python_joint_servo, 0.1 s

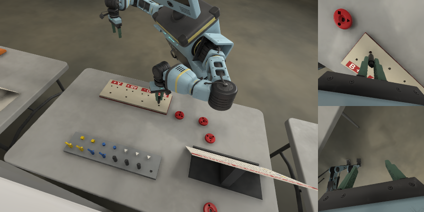R joints 133 80 -86 123 -81 101 -146, 401 -391 181, 0 0 -100, 16 -99 0, 80. L joints 135 61 -107 136 -91 82 -32, 379 247 88, 1 1 -100, 96 -27 1, 16. Torso joints 318. Base. Camera 701 763 788, -33 -52 -79, -88 47 6
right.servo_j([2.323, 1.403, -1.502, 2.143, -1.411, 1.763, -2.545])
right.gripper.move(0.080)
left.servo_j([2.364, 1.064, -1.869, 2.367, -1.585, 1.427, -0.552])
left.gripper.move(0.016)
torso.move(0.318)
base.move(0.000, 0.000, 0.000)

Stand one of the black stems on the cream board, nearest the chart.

right.servo_j([2.323, 1.404, -1.502, 2.144, -1.411, 1.763, -2.545])
left.servo_j([2.343, 1.059, -1.876, 2.369, -1.608, 1.411, -0.542])
left.gripper.move(0.000)
